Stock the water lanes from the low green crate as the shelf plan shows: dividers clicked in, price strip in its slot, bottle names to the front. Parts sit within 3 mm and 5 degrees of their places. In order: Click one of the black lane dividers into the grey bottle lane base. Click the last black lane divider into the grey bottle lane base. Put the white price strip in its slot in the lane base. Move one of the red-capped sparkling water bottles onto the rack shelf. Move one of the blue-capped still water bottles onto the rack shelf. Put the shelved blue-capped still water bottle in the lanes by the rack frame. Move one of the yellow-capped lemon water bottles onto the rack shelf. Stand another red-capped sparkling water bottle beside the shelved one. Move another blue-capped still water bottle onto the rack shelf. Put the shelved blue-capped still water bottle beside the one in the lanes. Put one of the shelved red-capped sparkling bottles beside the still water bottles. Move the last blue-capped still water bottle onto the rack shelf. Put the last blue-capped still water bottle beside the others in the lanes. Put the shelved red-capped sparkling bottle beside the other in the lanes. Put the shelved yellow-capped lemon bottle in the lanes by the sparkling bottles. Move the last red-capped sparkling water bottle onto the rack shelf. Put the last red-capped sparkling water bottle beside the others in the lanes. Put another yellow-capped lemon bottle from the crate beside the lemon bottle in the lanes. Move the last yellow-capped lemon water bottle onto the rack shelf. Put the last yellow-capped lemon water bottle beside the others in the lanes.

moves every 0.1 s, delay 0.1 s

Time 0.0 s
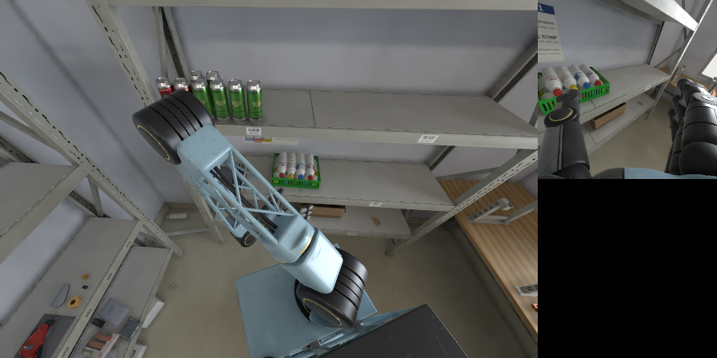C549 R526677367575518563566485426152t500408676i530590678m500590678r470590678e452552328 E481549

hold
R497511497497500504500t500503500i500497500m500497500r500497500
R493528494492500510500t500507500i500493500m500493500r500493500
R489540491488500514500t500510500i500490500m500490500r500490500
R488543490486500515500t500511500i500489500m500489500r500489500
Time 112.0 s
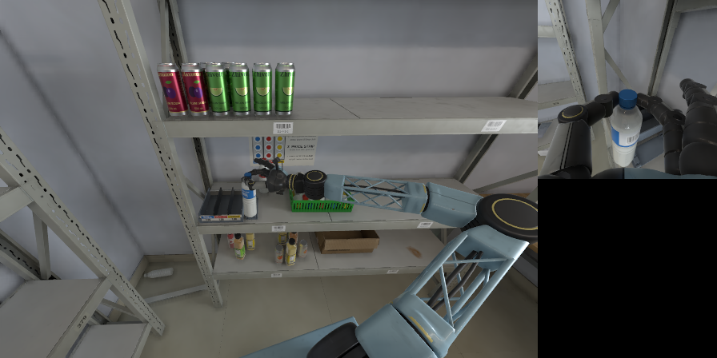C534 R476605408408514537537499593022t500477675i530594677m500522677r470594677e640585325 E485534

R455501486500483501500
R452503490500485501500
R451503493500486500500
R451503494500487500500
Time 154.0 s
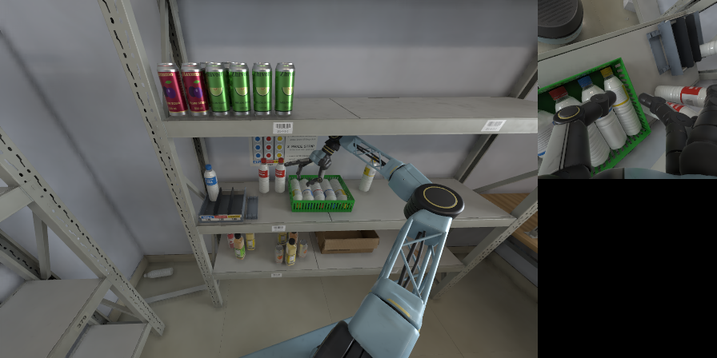C534 R547636449448584487419456540037t500469676i530624657m500529678r470622659e624597352 E485534

R511510486507484490500
R512510486507485491500
R512511486508485491500
R513511485508485491500
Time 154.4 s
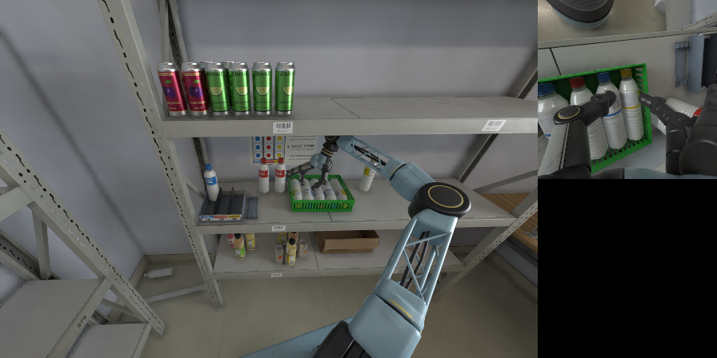C534 R552640444463592486408465517037t500469676i530624657m500529678r470622659e626594349 E485534

R513512485507485490500e508494488
R513511485507486491500e508495489
R508507490504491494500e506498492
Re502499497
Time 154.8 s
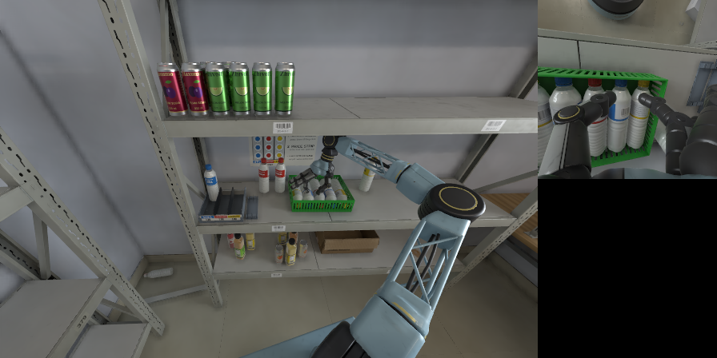C534 R558646438478597490403477493037t500469676i530624657m500529678r470622659e629592344 E485534

hold
hold
R497514500500499500500
R496528500
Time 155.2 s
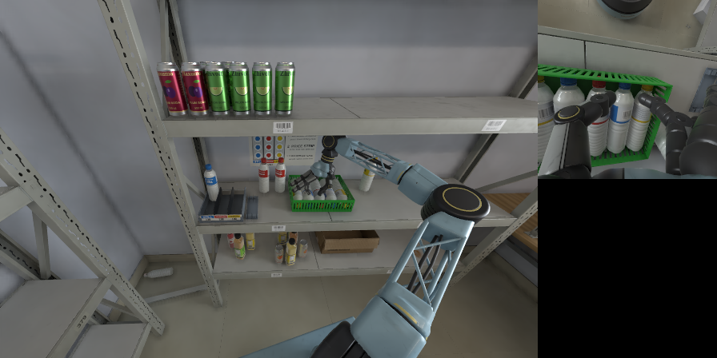C534 R559646437480598491403479490037t500469676i530624657m500529678r470622659e630592343 E485534

R495533500
R496526500e504514502
R496522499e503514503
R497520500
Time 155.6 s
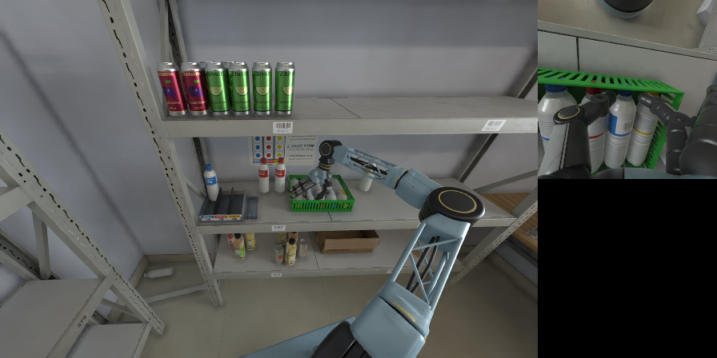C534 R557657437480598490403480489037t500469676i530624657m500529678r470622659e631596345 E485534

R497517500
R497515500
R498511500
Rr500502498
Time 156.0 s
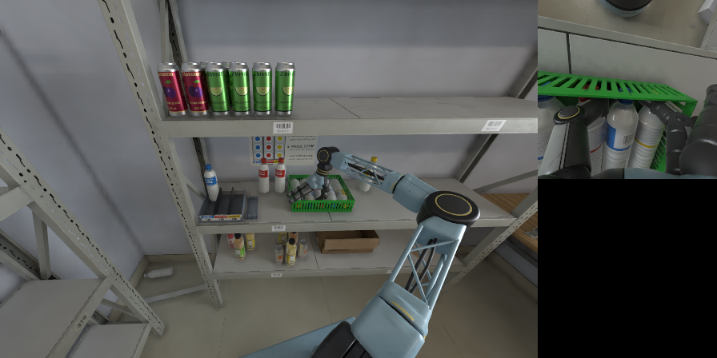C534 R556665437480598491403479489037t500469676i530624657m500529678r470623659e631600345 E485534

hold
Rt500501500m500498500
Rt500499500m500494500
Rm500491500
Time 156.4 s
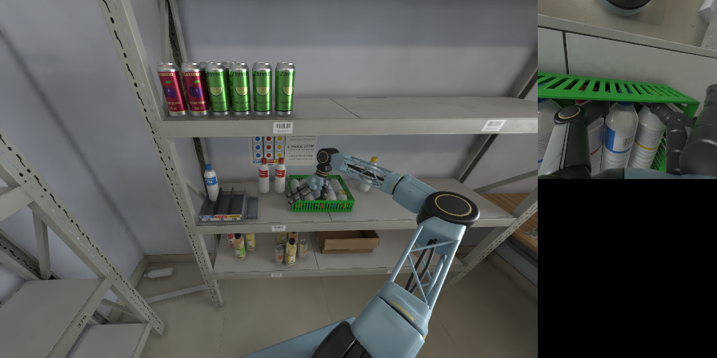C534 R556665437480598491403479489035t500470676i530624657m500529678r470624658e631600345 E485534

Rt500499500m500489500
Rt500507499i500498502m500490497r500499500
Rt500519494i500493506m500477489r500497503
Rt500530488m500463478r500493506
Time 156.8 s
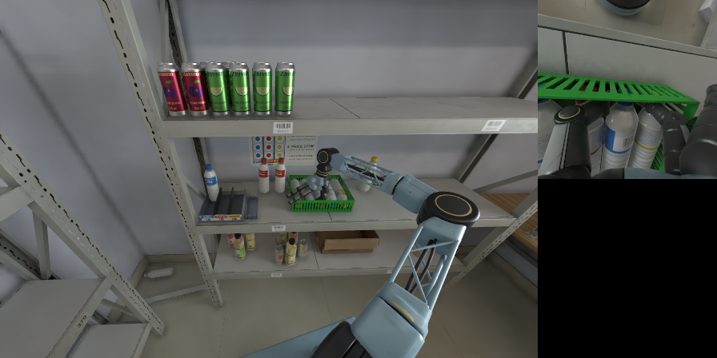C534 R556666437480598491403479489027t500471675i530624657m500521679r470624658e631600345 E485534

Rt500531486i500492506m500460476r500490508
R501499500t500531486i500492506m500459476r500489509
R501488499500501499500t500531487i500492506r500489509e500495498
R502477499501503501500i500492505r500488509e502491494
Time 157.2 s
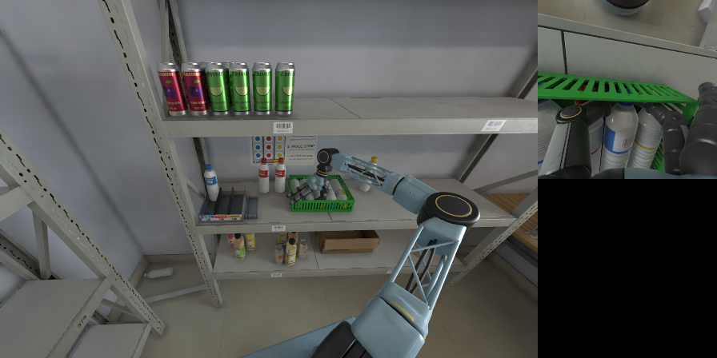C534 R555665437479597491403478489023t500474675i530615664m500520677r470621660e632601345 E485534

R504470498502505506500i500492505r500490507e509495487
R505470499503507512500t500530487i500492505r500494504e517505481
R505473499503509516500i500492505r500494504
R503476499502510517500i500492505r500494504
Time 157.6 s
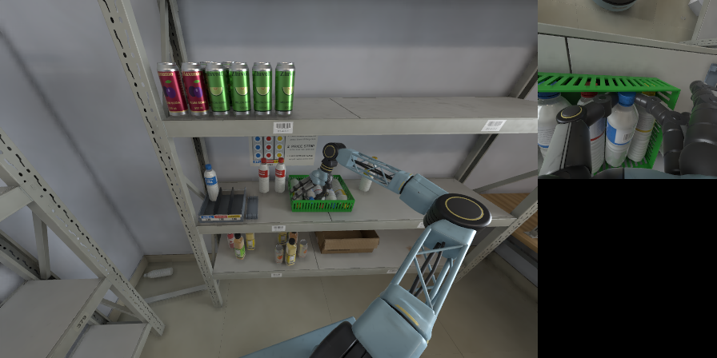C534 R557655436471596496405471495022t500474675i530606671m500520677r470609669e635600340 E485534

R501478498502511516500
R501480500501512515500r500499501
R504480504499512515500e513517486
R503481508496511515500e508519494
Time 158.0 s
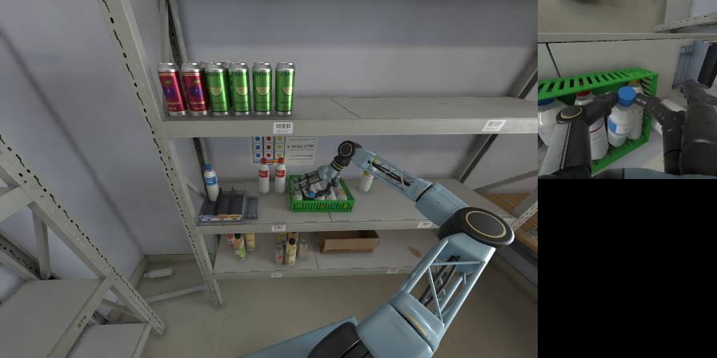C534 R557647436451587504414450508022t500474675i530598675m500520677r470604673e643605331 E485534

R503483509492510514500i500500499m500459477r500503498e503517501
R501483508490509514500
R501484507489508513500
R502484507488508512500i500497501
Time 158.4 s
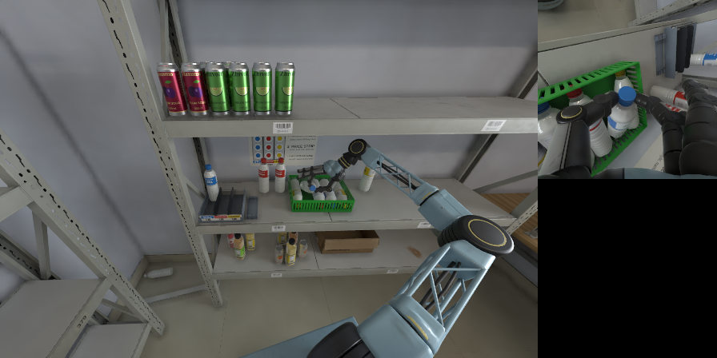C534 R558639439435576505428436526022t500474675i530597675m500520677r470606672e644611331 E485534

R501484508488509511500
R501485510488510511500
R501486512488510511500
R501486513488510510500
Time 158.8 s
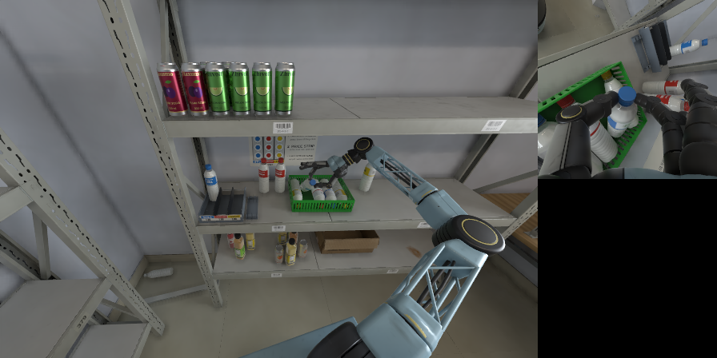C534 R558632443424565501443432546022t500474675i530595676m500520677r470606672e643613334 E485534

R500487515488510510500e496506507
R501488516488511509500e496508508
R501489519488512508500
R500490521487512508500
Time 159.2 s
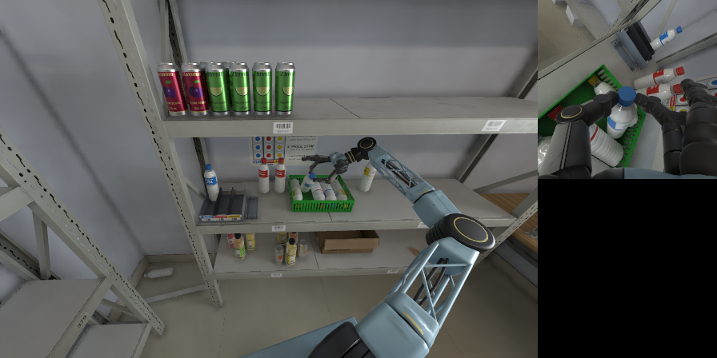C534 R558627449416554502461436566022t500474675i530595676m500520677r470606672e641615337 E485534

R500490524486511506500
R500491528485510505500
R499492531485509503500
R500493531484509503500
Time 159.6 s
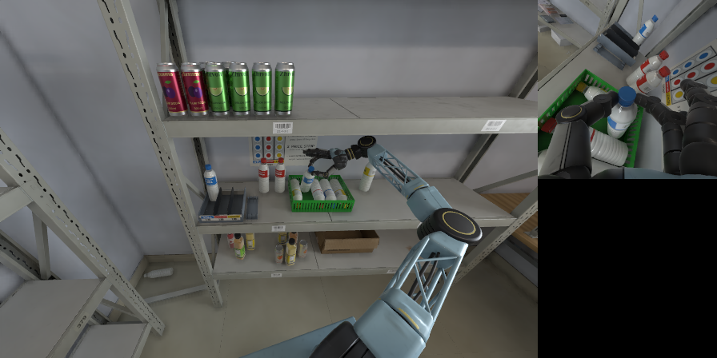C534 R558623459412547505478449583022t500474675i530595676m500520677r470606672e636614343 E485534

R500495531484509502500
R500497531485509502500e474498527
R499499529486508501500
R499500526488507500500
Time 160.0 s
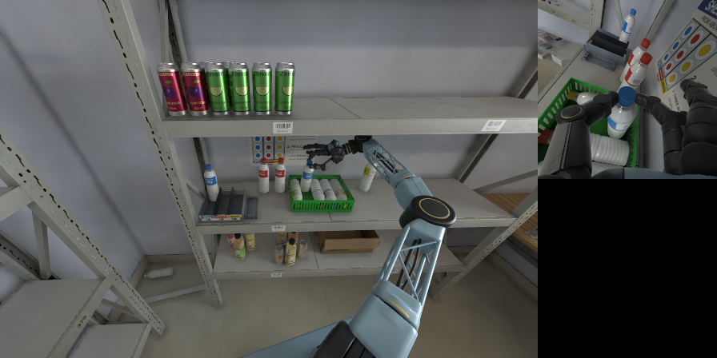C534 R558621472410544505490470595022t500474675i530595676m500520677r470606672e626611355 E485534

R500501522489507500500
R499501519491506500500
R500501512495504500500
hold
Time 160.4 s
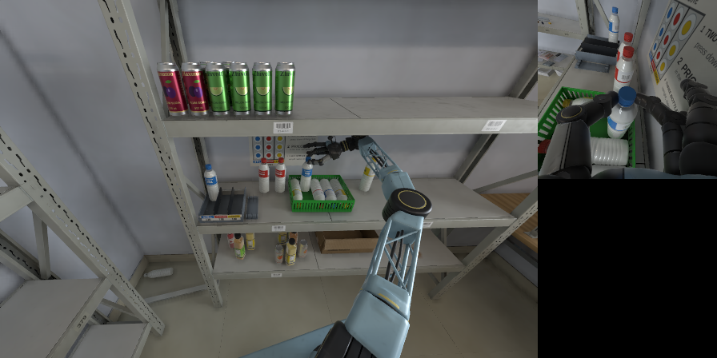C534 R558621481410544505499485599022t500474675i530595676m500520677r470606672e615610364 E485534

R500500501500500499500
R499500501
hold
R500501500
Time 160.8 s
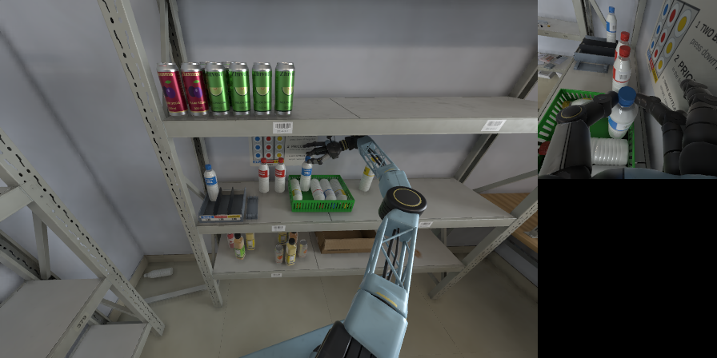C534 R558621483411544506501488599022t500474675i530595676m500520677r470601675e614609365 E485534

R501499500501500500500
R501497500501501501500
R500493500501503501500
R501488499501504501500
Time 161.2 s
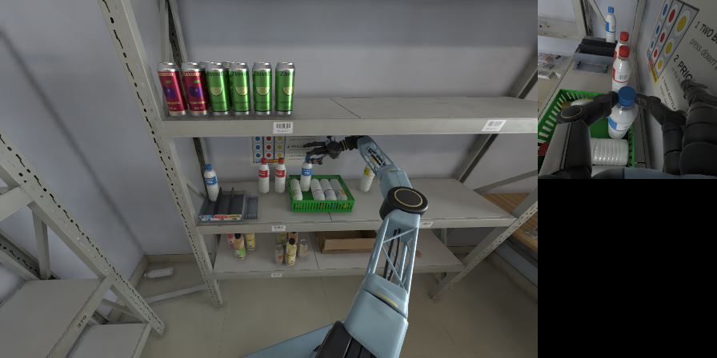C534 R558621483410544506501488599022t500474675i530595676m500520677r470601675e614609364 E485534

R501482499501506502500
R501477499501508504500
R501473498502510505500
R501471497502510505500e523494477
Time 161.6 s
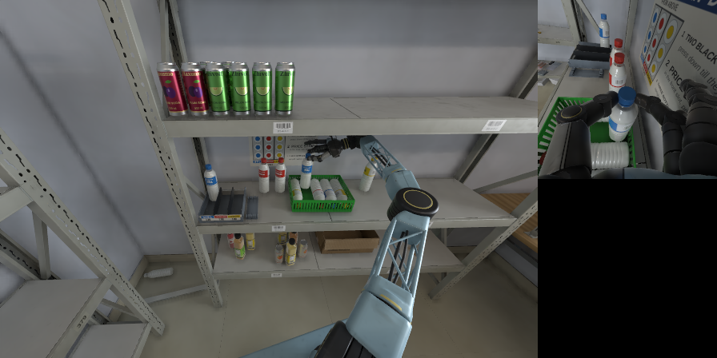C534 R558615483410541513510489599022t500474675i530595676m500520677r470601675e619607359 E485534

R500471496502510505500
R496472495502510505500
R492474491502510505500
R488478488502508505500
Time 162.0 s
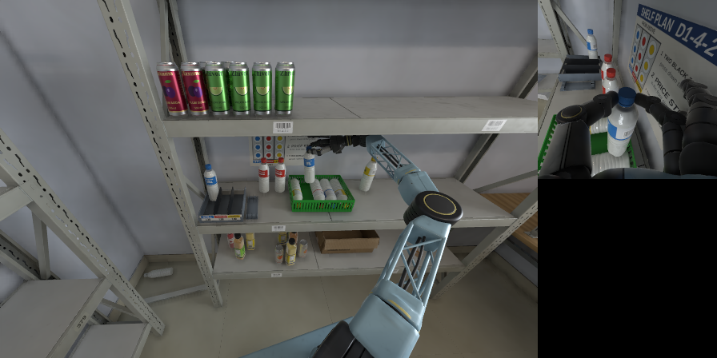C534 R557604482410535527525488596022t500474675i530595676m500520677r470605672e628604350 E485534

R482485486501506504500
R475490482501504504500e516498479
R469492477501503503500e515500480
R465495474501502503500e513500483
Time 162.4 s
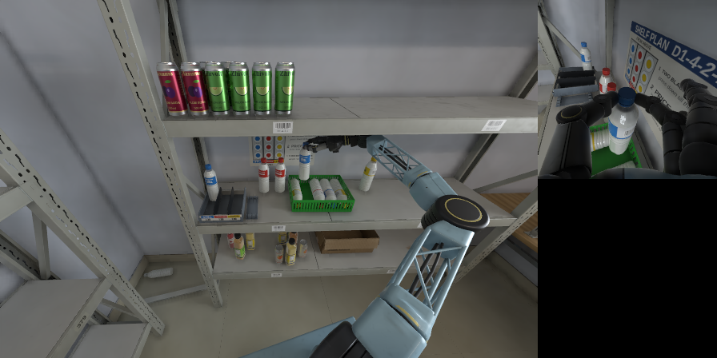C534 R550598477411529536534488593022t500474675i530595676m500520677r470605672e635601341 E485534

R461499472501501503500e512499482
R457502470502501503500
R456504468501501503500
R455506468501501503500
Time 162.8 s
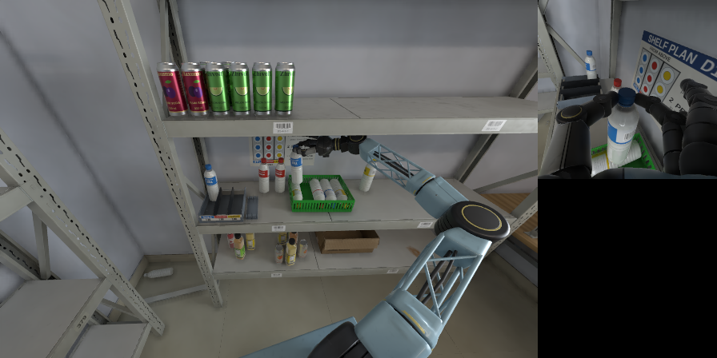C534 R534598466411525539537488592022t500474675i530595676m500520677r470605672e640600334 E485534

R457510469501501503500t500531486m500459478
R460515471501500503500
R464518474501500503500
R468521477501500503500
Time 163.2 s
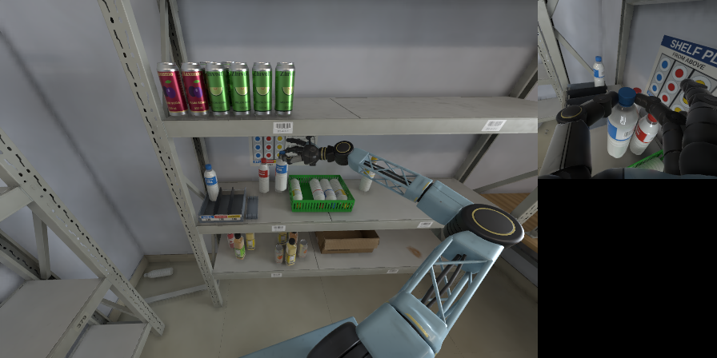C534 R516602454411521541539488591022t500475675i530595676m500520677r470605672e642599330 E485534

R473523480e503514502
R479524485500501501500e502515503
R484523489500501501500e502515503
R489521492e501513503
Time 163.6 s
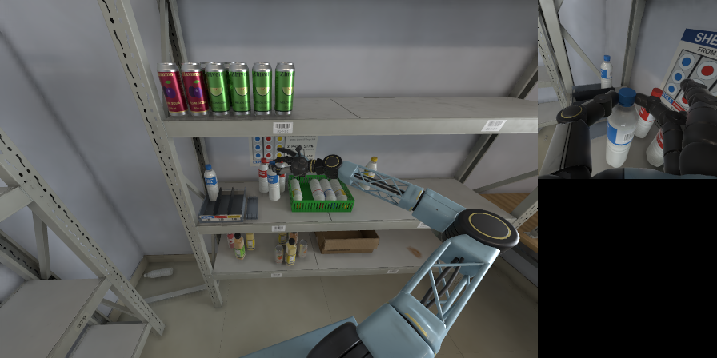C534 R505612446411518542540489591022t500475675i530595676m500520677r470605672e643605330 E485534

R493518494e501509502
R496516496e501510502
R498513497e501508501
R500509499e501505500
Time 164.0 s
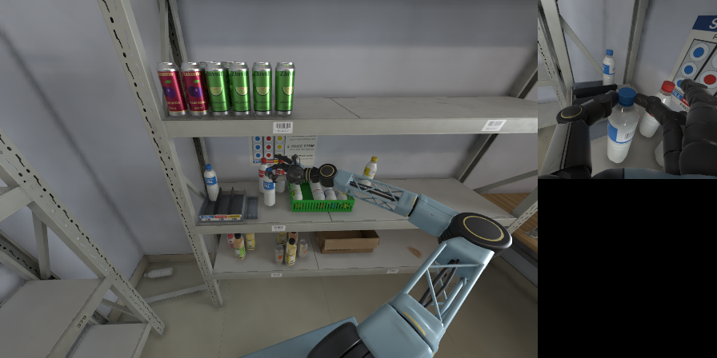C534 R501620444411517542541489591022t500475675i530595676m500520677r470605672e644610331 E485534

R500505500e500503501
R500503500e500502501
Re500500500
R500502500
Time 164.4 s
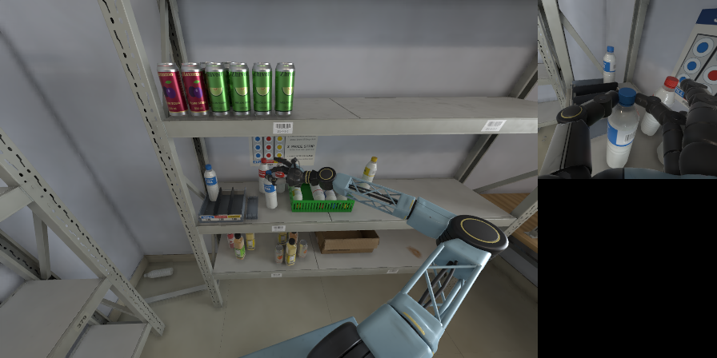C534 R501623444411517542541489591022t500475675i530595676m500521677r470605672e644612332 E485534

hold
hold
R509502500
R516503500t500523491m500467485r500502499
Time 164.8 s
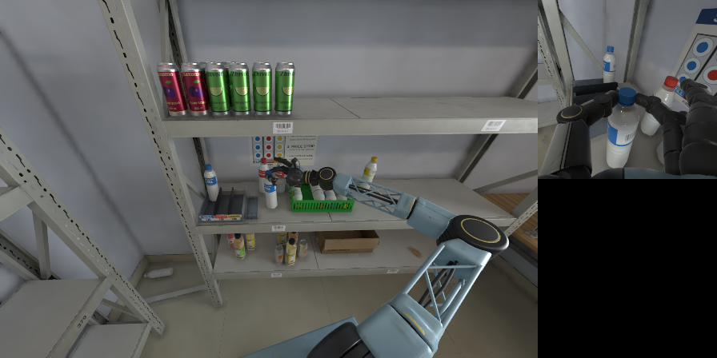C534 R501623444411517542541489591022t500475675i530595676m500521677r470605672e644612332 E485534

R514503500t500508497m500488496r500501500
R505502500t500499500m500499500
Rm500500499r500499501
Rt500499500m500500499
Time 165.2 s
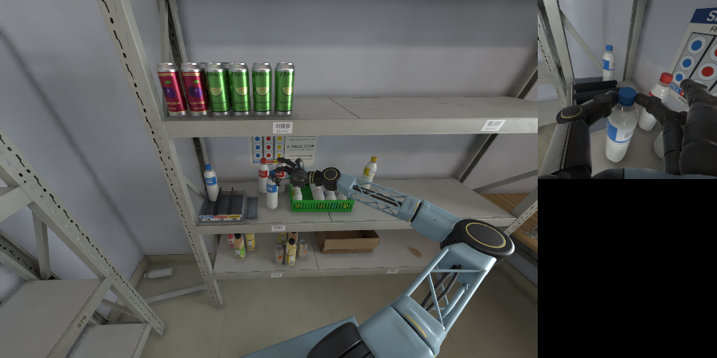C534 R506623443411517542541489591025t500474675i530595676m500522678r470606672e646613329 E485534

hold
Rt500498500m500502500
Rt500493500i500510495m500509500r500507495
Rt500490500i500519489m500511500r500511493
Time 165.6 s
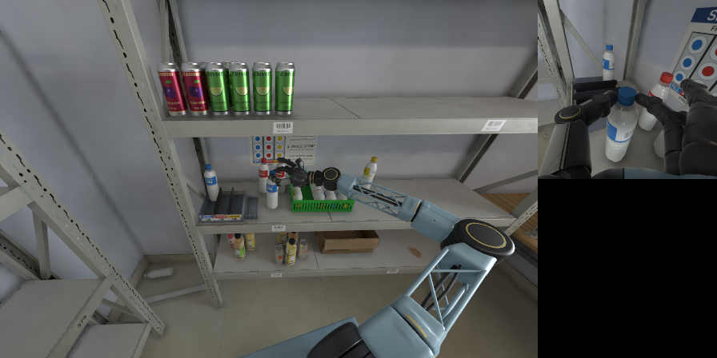C534 R506624443411517542541489591029t500472675i530595676m500524678r470605672e646613329 E485534

Rt500490500i500520488m500508500r500514490
Ri500519487m500503500r500513490
Rt500500501i500513490r500509492
Rt500503500r500505496
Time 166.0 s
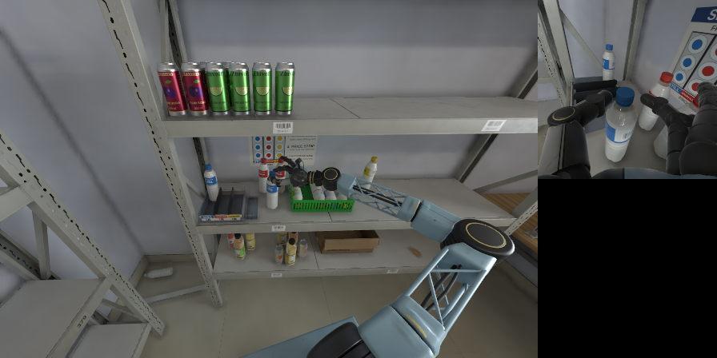C534 R506624443411517542541489591048t500462675i530617663m500533678r470619662e646613329 E485534

Ri500505496r500504496
Rt500503500i500503498r500505496
hold
hold
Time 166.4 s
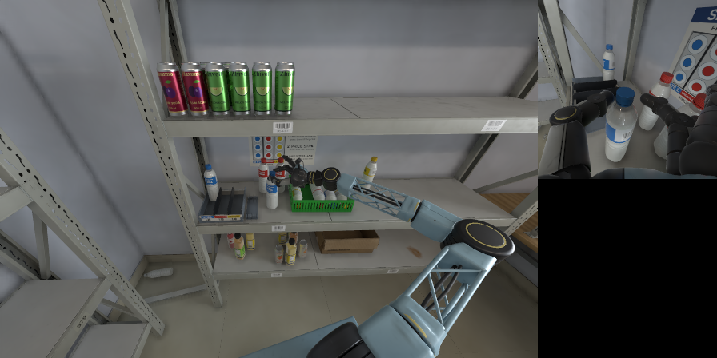C534 R506624443411517542541489591044t500465676i530625657m500533678r470622659e646613329 E485534

hold
R499500499498504501500
R498499498495507502500
R498498496493509502500
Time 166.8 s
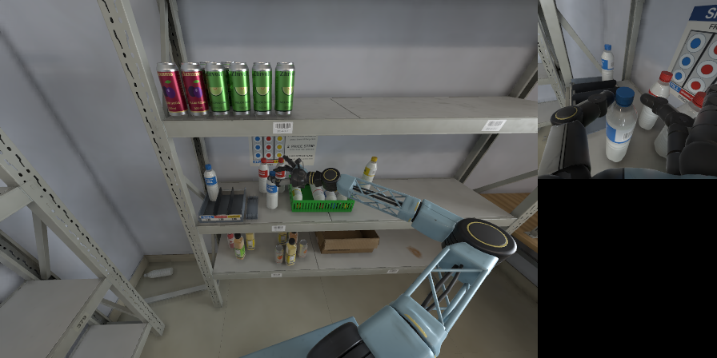C534 R506624443412517545544491589043t500466676i530625657m500533678r470625657e646612329 E485534

R498499496493510502500
R499499497495513500500
R498498497498515499500
R497498497499517498500m500499500
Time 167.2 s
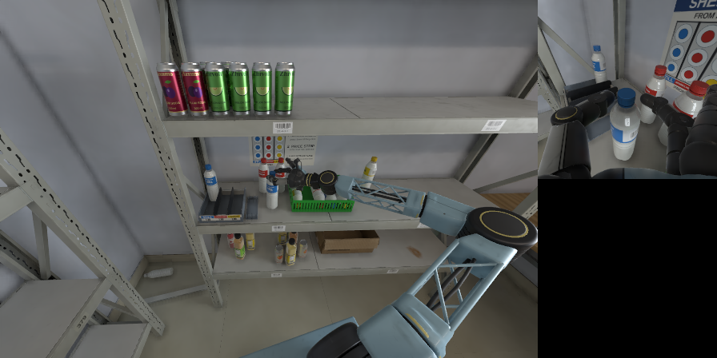C534 R505623442420520557558499582043t500466676i530624657m500532678r470625657e644597325 E485534

R498499498499518498500t500505499i500498502m500493499r500497502e475438492
R499500498499514498500t500501500i500500499m500500501r500499500
Rt500506499i500498502m500492498r500497502
Rt500499501i500501499m500502501r500502498
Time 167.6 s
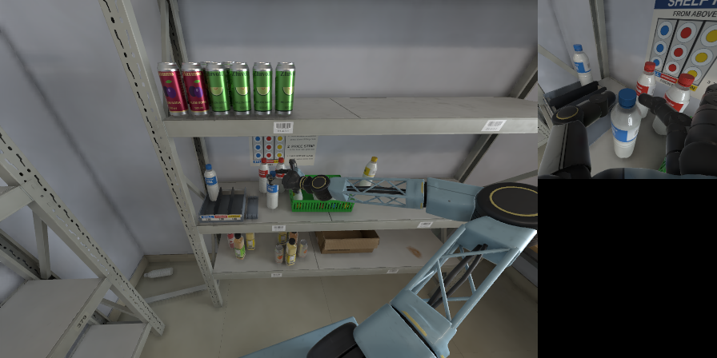C534 R505623442434522571573499568038t500468675i530623658m500530678r470623658e637575322 E485534

Ri500504496r500502499
R499499500i500503497
Rt500499500i500503497
hold
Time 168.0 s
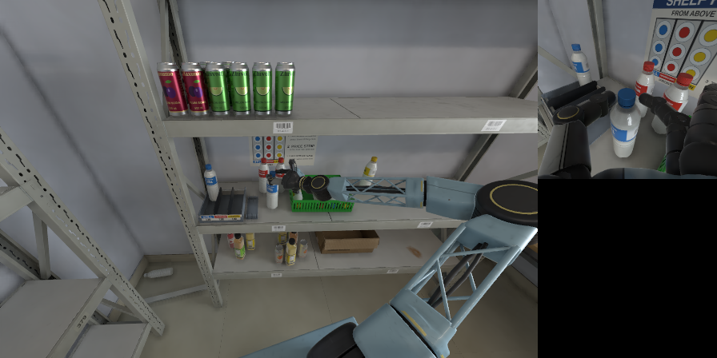C534 R505623442434522572573499568039t500468676i530622659m500530678r470625656e635573322 E485534

R499500500
R498500499t500503500i500503497m500497500
Rt500506500m500494500
Rt500509500m500491500
R500500500t500511500i500503497m500489500
